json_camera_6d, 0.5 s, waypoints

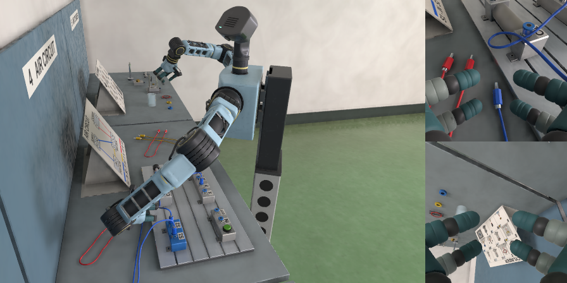R -260 -326 1667, -40 61 68, -68 30 -67, 29, tips 19 -23 109, 19 23 109, -19 23 109, -19 -23 109. L -247 233 1093, 10 6 99, 99 10 -10, 30, tips 19 23 109, 19 -23 109, -19 -23 109, -19 23 109. Base. Camera 1586, 4 -89 -45
{"right": {"position": [-0.260, -0.326, 1.667], "rotation": [0.614, 0.733, -0.292, -0.680, 0.304, -0.668], "gripper": 0.029, "thumb": [0.019, -0.023, 0.109], "index": [0.019, 0.023, 0.109], "middle": [-0.019, 0.023, 0.109], "ring": [-0.019, -0.023, 0.109]}, "left": {"position": [-0.247, 0.233, 1.093], "rotation": [0.104, -0.993, 0.051, 0.990, 0.098, -0.101], "gripper": 0.030, "thumb": [0.019, 0.023, 0.109], "index": [0.019, -0.023, 0.109], "middle": [-0.019, -0.023, 0.109], "ring": [-0.019, 0.023, 0.109]}, "base": [0.000, 0.000, 0.000]}

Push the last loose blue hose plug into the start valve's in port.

{"right": {"position": [-0.260, -0.326, 1.667], "rotation": [0.614, 0.733, -0.292, -0.680, 0.304, -0.668], "gripper": 0.029, "thumb": [0.019, -0.023, 0.109], "index": [0.019, 0.023, 0.109], "middle": [-0.019, 0.023, 0.109], "ring": [-0.019, -0.023, 0.109]}, "left": {"position": [-0.244, 0.254, 1.120], "rotation": [0.094, -0.994, 0.058, 0.991, 0.088, -0.096], "gripper": 0.019, "thumb": [0.019, 0.019, 0.109], "index": [0.019, -0.017, 0.108], "middle": [-0.019, -0.017, 0.108], "ring": [-0.019, 0.017, 0.108]}, "base": [0.000, 0.000, 0.000]}
